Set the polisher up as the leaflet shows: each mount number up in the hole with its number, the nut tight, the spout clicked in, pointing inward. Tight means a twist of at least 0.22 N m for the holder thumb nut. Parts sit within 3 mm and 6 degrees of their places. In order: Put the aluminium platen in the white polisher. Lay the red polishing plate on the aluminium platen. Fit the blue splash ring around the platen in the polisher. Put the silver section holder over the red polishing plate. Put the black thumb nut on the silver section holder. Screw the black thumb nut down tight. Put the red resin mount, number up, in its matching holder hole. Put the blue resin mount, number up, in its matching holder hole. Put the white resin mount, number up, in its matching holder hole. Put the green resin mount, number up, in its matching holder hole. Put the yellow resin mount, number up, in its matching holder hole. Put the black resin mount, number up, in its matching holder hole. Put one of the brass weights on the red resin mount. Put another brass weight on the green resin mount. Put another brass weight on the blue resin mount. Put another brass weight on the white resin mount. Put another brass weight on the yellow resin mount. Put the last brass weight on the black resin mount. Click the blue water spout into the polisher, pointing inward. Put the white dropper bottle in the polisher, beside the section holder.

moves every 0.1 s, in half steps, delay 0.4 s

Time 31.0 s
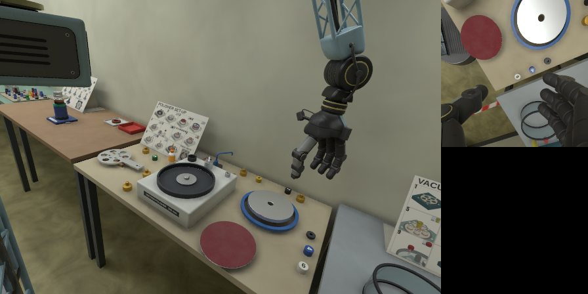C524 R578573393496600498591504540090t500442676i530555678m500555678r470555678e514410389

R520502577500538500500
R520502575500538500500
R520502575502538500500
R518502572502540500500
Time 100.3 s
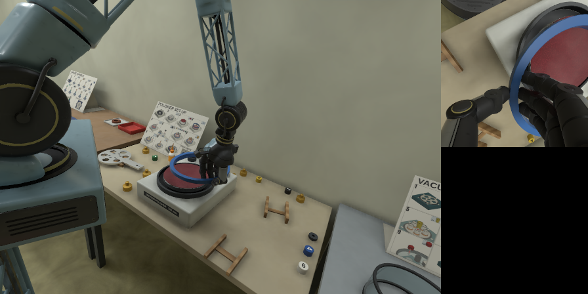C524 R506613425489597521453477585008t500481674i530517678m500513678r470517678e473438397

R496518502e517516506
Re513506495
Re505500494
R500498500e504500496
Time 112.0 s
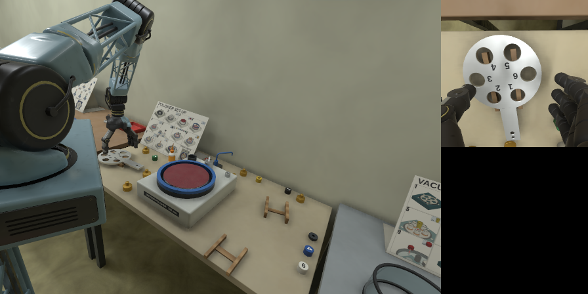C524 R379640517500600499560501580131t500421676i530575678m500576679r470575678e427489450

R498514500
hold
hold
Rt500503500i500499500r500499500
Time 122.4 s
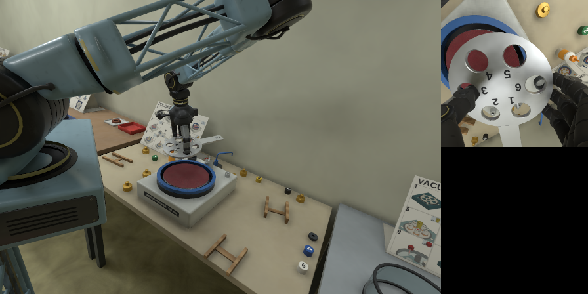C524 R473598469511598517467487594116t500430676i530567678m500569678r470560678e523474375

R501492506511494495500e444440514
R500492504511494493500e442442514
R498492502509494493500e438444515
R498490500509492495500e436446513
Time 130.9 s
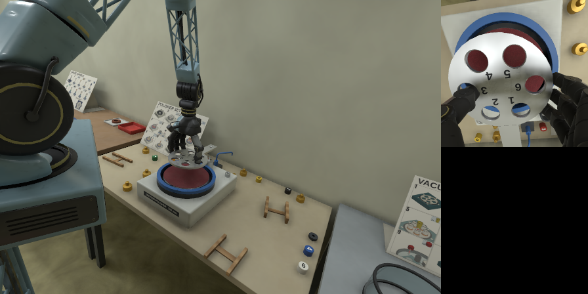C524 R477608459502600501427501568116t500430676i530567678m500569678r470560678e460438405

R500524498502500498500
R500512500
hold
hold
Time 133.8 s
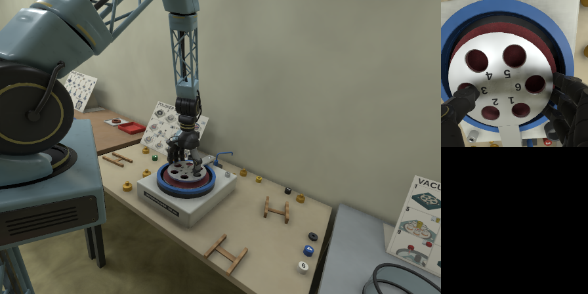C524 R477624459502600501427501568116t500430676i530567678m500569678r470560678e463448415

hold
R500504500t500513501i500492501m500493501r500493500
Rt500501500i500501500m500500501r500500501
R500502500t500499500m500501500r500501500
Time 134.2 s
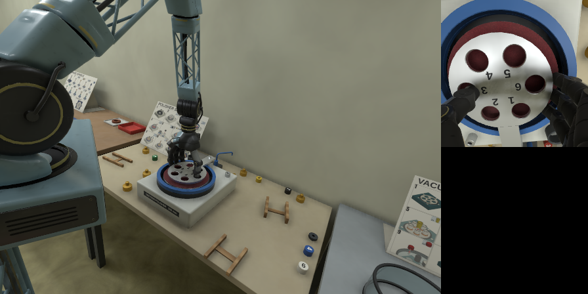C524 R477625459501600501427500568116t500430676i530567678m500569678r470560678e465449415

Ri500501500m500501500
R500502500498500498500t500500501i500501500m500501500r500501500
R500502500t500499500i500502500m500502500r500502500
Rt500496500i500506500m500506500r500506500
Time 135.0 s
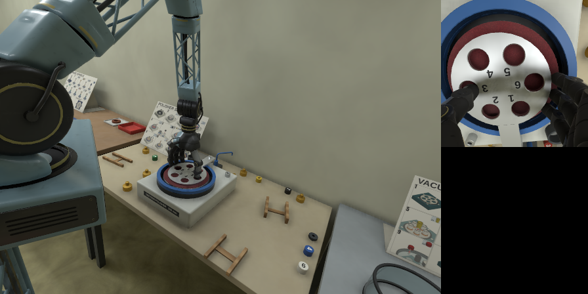C524 R478625459501600501427500568123t500426676i530570678m500572679r470562678e465449415

Rt500502500i500497500m500497500
R498494500i500497500m500497500r500499500
R500482500
R500468500m500498500r500499499
R500454500r500499500
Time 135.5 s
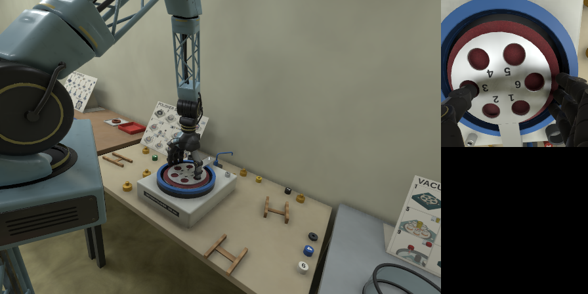C524 R478625459501600501427500568131t500423676i530577678m500578678r470575678e465449416

R500454500m500499500
R500462500
R500476498
hold
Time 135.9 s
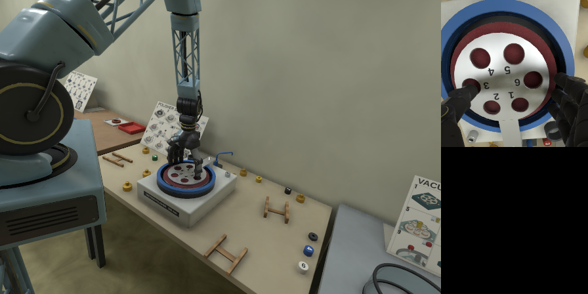C524 R477622459501600501427501568127t500424676i530574678m500575678r470574678e464447414

hold
hold
hold
hold
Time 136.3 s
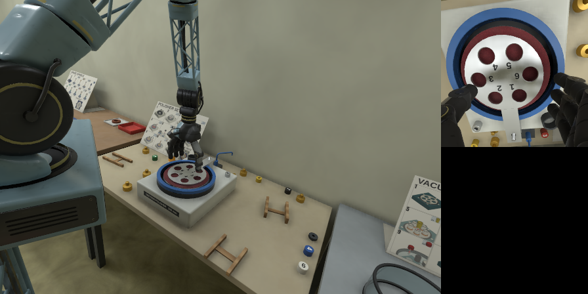C524 R477614459501600501427501568127t500424676i530574678m500574678r470573678e463441408

Rt500497501i500508499m500502501r500508499
Rt500492501i500520496m500508501r500522495
Rt500490501i500538488m500513500r500539487
Rt500486499i500537485m500513499r500539483
Rt500490499i500527485m500509499r500527485
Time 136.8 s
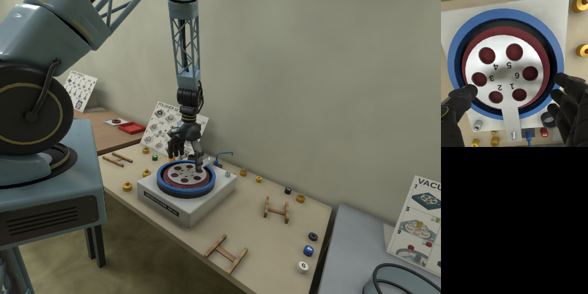C524 R477614459501600501427501568127t500424676i530574678m500574678r470574678e463442409

Ri500513491
Ri500509493r500508494
hold
R502498500t500502500m500497500
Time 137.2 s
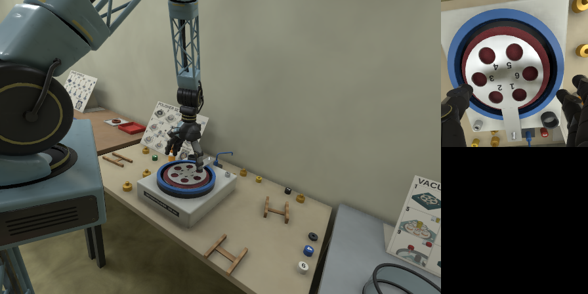C524 R477614459501600501427501568152t500411676i530613666m500588678r470614665e463442409

R513488495500502500500t500506500m500494500
R529478489500506500500t500509500m500491500
R559482474500510500500t500510500m500490500
R584494465500516500500t500510500m500490500
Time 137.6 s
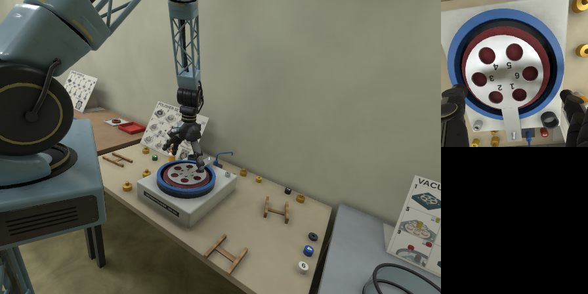C524 R477614459501600501427501568152t500407676i530624657m500591678r470625657e463442409

R601508459500518502500t500509500m500489500
R607516457500520502500t500507500m500489500
R607522455500518500500t500506499m500489500
R607524457500518500500t500506499m500489500
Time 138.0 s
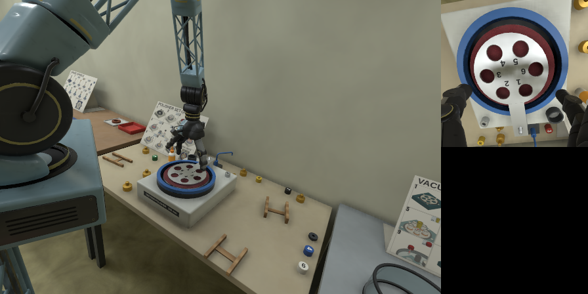C524 R485611456502600500430501571139t500418676i530625657m500580678r470625657e468440404

R605524457500520500500t500507499m500489500
R606524455500520500500t500508500m500488500e554528482
R606522455500520498500t500508500m500488500e552528482
R605522457500518498500t500509500m500488500e555532478
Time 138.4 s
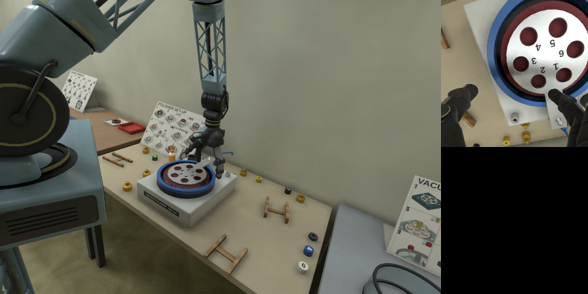C524 R504614448501600500439500579119t500425676i530625657m500568678r470625657e478443399

R607524457500518498500t500509500m500488500
R607526455500518500500t500509500m500488500
R607524457500520500500t500509500m500488500
R605524457500520498500t500510500m500489500
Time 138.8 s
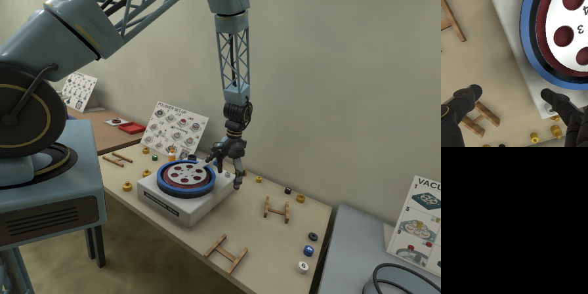C524 R528619439500600500452500587095t500434676i530625657m500553678r470625657e493450394

R605524457500520498500t500510500m500495500
R605522459500518498500t500510500m500495500
R607522457500518500500t500511500
R605524457502518500500t500512500m500498500
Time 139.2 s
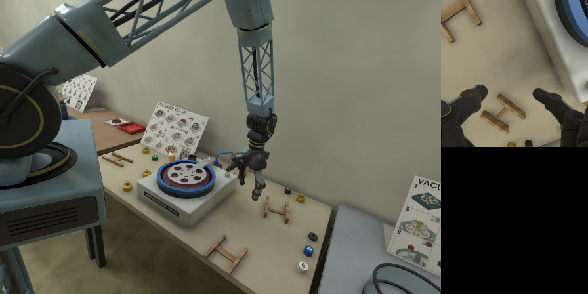C524 R550624430500600500464500593072t500444676i530625657m500539678r470625657e505458388

R605524457502520498500t500512500
R605524457500520498500t500505499i500499501m500491498r500499501
R605524457500518498500t500501500i500500499m500499500r500499500
R605524457500518498500t500502500m500501500
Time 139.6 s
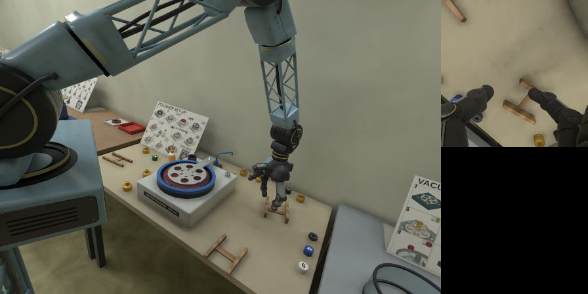C524 R571629422500600500476500597054t500455676i530625657m500533678r470625657e516468382

R601522459500518498500t500503500r500501499
R594520464500518498500t500503500i500505496r500505496
R574516472500514498500i500505496r500505496
R553512478500508498500
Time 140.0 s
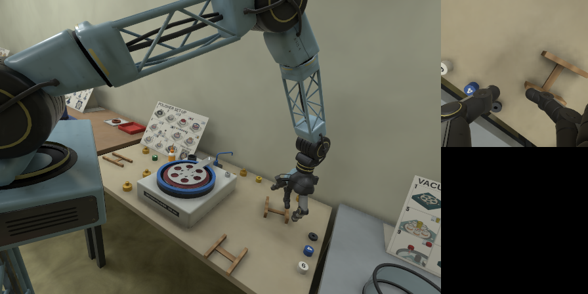C524 R590633415500600500488500599042t500463676i530624657m500528677r470624658e523477378

R527506489500504498500i500502498
hold
hold
hold
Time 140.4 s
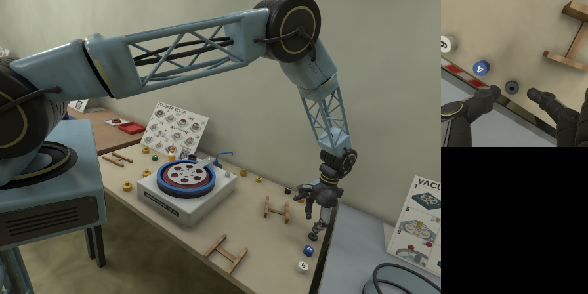C524 R608638407500600500500500600044t500465676i530623659m500532678r470624657e531489373

hold
R502520504e503516508
R505542509e508538515
R503558508
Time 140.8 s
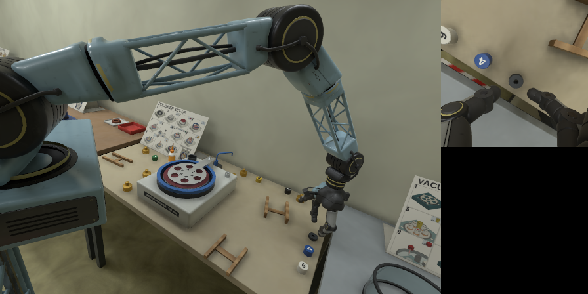C524 R612638406500600500502500600044t500465676i530624657m500532678r470623658e532492373

R502556504t500502500m500499500
R500544500t500505500m500496500
R500530500
R500516502t500505500m500496500
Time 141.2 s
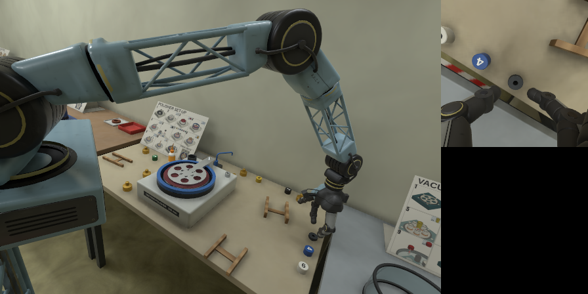C524 R612642406500600500502500600044t500465676i530625657m500532678r470623658e533495374

Rt500505500m500496500
Rt500505500m500496500
Rt500504500m500496500
Rt500504499i500499501m500494499r500501499
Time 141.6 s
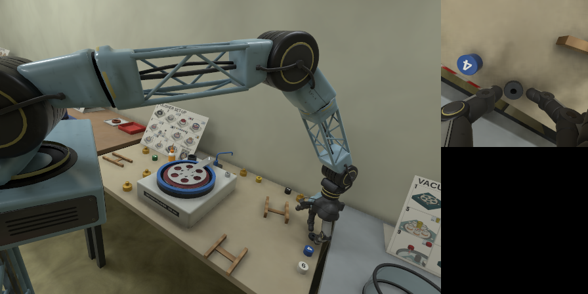C524 R613652407500600500502500600037t500469676i530625657m500529678r470623658e535503375

Rt500512496i500494505m500481494r500498502
Rt500519492i500493506m500470487r500494505
R500490498i500493506m500472488r500491507
R500470498t500519494i500492506m500473489r500490507
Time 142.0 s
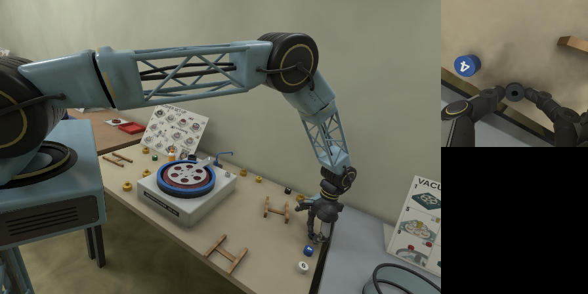C524 R613652407501600500502500600030t500473676i530625657m500526678r470623658e535503375

R496450502500496500500t500517494i500492506r500493505
R489440509500486500500i500492506m500474490
R471442523500476500500i500492505r500501499
R449448539500468502500i500492505m500475490
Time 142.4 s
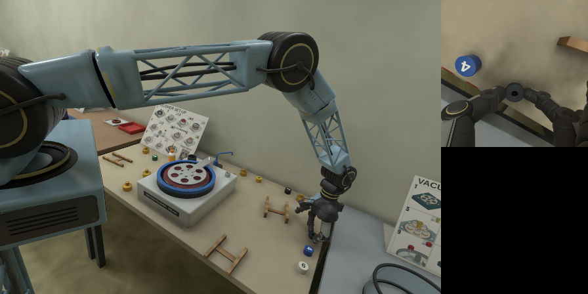C524 R613651407501600500502500600027t500474675i530618663m500524677r470614666e534503375

R428456552500464502500t500516495
R417462561500462502500i500494503m500476491
R410468565500462500500r500504497
R408472566500462502500i500496502
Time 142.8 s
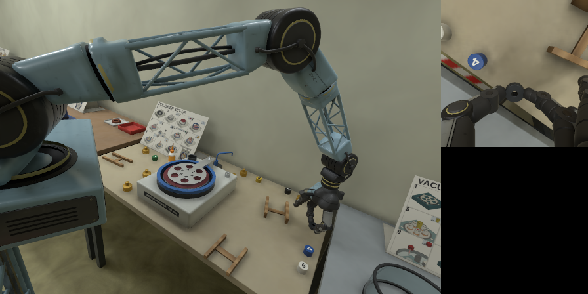C524 R609640410501600500490500600027t500474675i530608670m500524678r470605672e532493374

R408474568500462502500t500515495i500495502m500477491
R408474568498462502500
R408474568500462500500t500514495i500496502m500478492
R406474570500462500500i500497501e458462536
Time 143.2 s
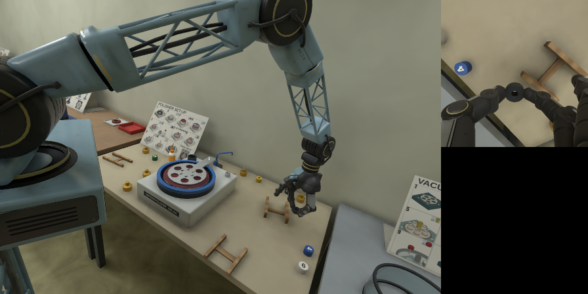C524 R590632424501600501461500592027t500474675i530600674m500524678r470602674e523478379

R408476566500462502500e458466534
R408474570500462502500
R408476568500462502500
R408474568500462500500
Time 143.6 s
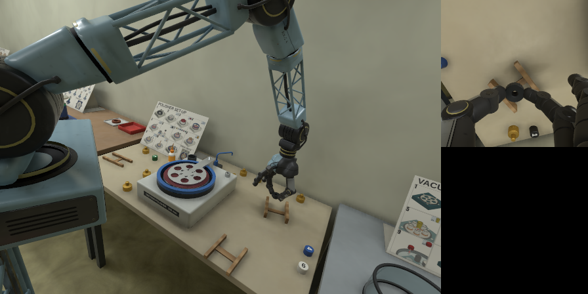C524 R571627437501600500438500579027t500474675i530596676m500524678r470601674e515470386

R406476566498462502500
R406474570500462502500
R408476568500462502500
R408476568500462500500
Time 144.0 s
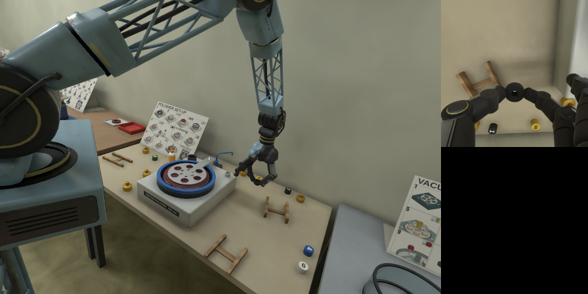C524 R555622449501600501422500562027t500474675i530594676m500524678r470601674e509465391

R408476568500462500500
R406474568500462500500
R410476567500462502500
R410480567500462502500
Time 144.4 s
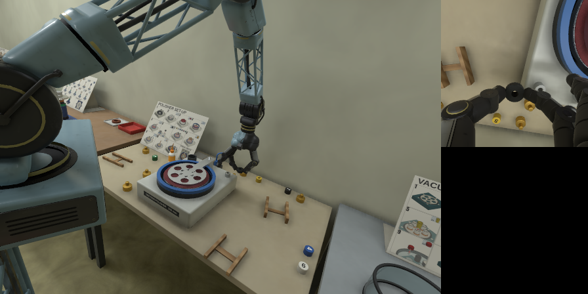C524 R536617463500600500408500539027t500474675i530594676m500524678r470601674e501460396

R417490563500462500500
R421498556500464500500
R439508544500468500500
R465516526500476502500
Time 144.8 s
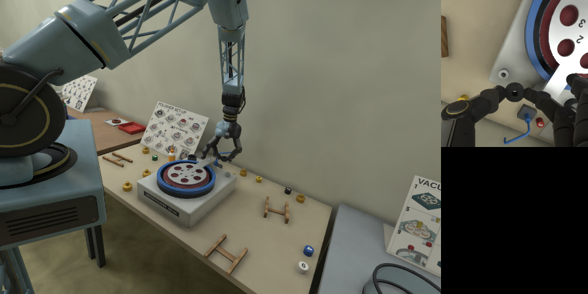C524 R518613476500600500401500513027t500474675i530594676m500524678r470601674e493458402

R483518512500486502500
R495510506502494500500
R498502502
hold
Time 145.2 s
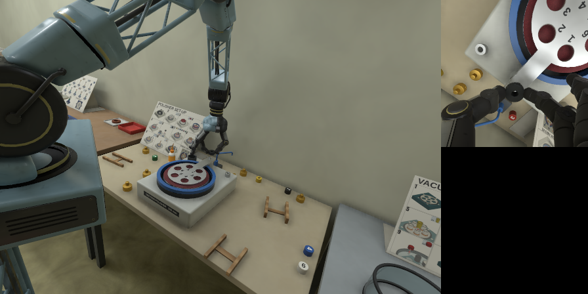C524 R503613487501600500401501489027t500474675i530594676m500524678r470601674e489459408

hold
hold
hold
R502506498
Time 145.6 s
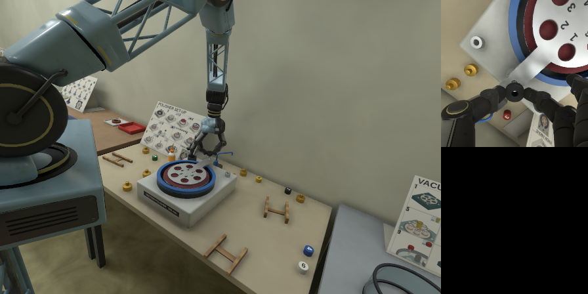C524 R502615488500600501401500484027t500474675i530594676m500524678r470601674e489461410

R504512496
R504516496
R502514498
R500514500
R500516500
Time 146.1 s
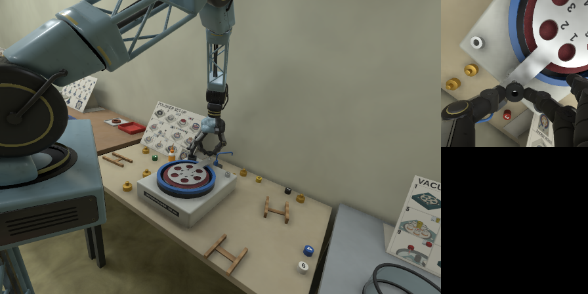C524 R502615488500600501401500484027t500474675i530594676m500524678r470601674e489462410

R500510500
hold
hold
R502502500500544500500
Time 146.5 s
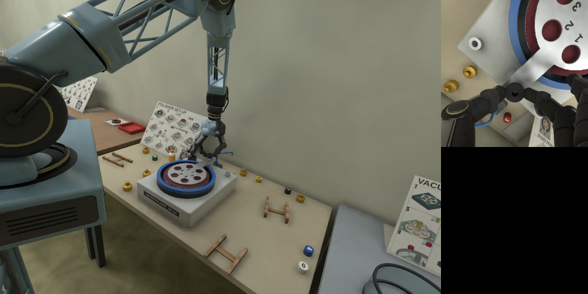C524 R502618488500600501401500484027t500474675i530594676m500524678r470601674e490463411

R502500500500588500500e453486527
R500500500500612498500
R500500500500614498500
R500500500500612498500
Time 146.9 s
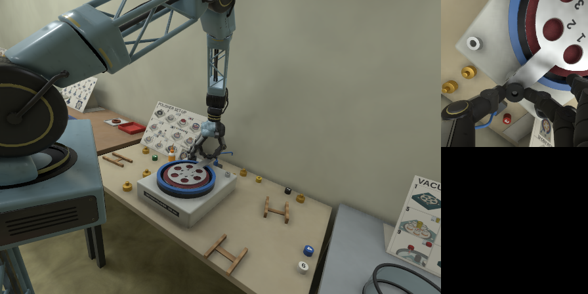C524 R502619488500600501401500486027t500474675i530594676m500524678r470601674e489463412

R502500500500612500500
R502500500500612500500
R502500500500612498500
R502500500500612498500
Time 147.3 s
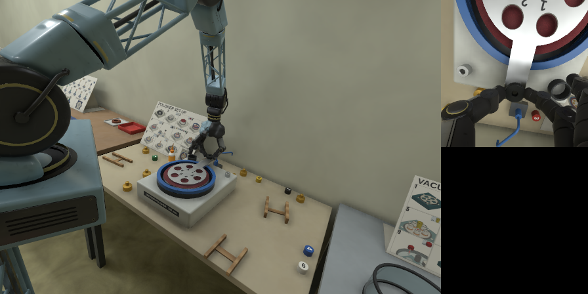C524 R502619488500600500419500558027t500474675i530594676m500524678r470601674e478461418

R502500500500612498500
R502500500502612500500
R502498500502612498500
R502498500500612498500e440508530
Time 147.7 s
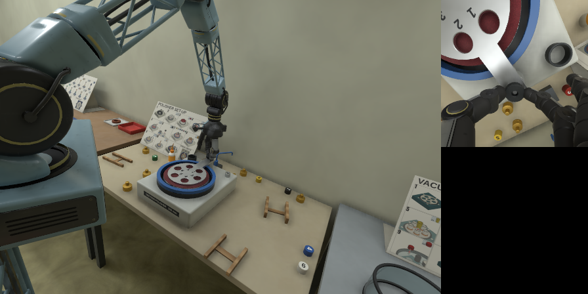C524 R502619487500600500474500597027t500474675i530594676m500524678r470601674e471460422

R502498500500612500500
R502498500500612500500
R502498500502612500500
R502498500500612498500
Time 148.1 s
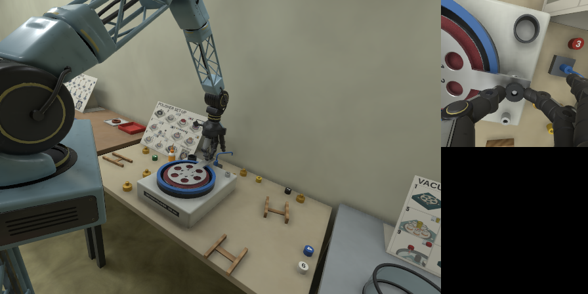C524 R502620487500600501558499581027t500474675i530594676m500524678r470601674e458461429

R502498500500610498500e442520530
R502498500500610498500
R502498500502608500500
R502498500502606500500
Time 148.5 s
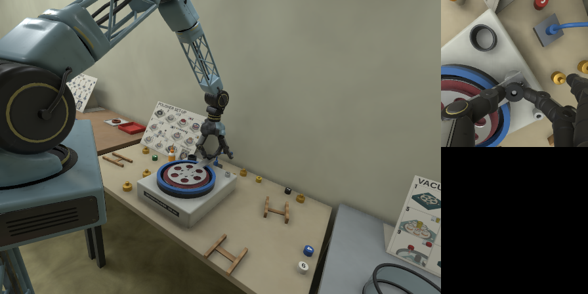C524 R502620487500600501599500516027t500473676i530594676m500524678r470601674e448463434

R502498500502602500500
R500498502500602498500e447528524
R502496502500602498500
R502496502500600500500
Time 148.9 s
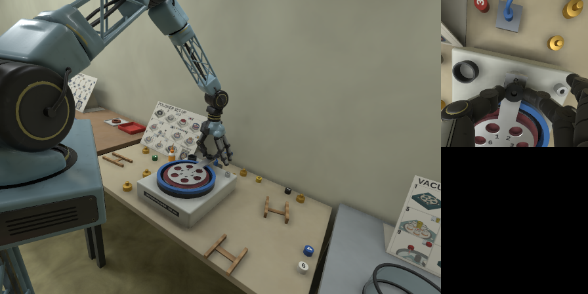C524 R502620487500600500587500451027t500473675i530594676m500524678r470601674e440466438

R502496500502598500500t500513496m500479492
R502498500502586500500t500509497m500486495r500504497e460528516
R500498500500556498500t500502499m500496499r500501499
Rt500499500m500500499r500501500
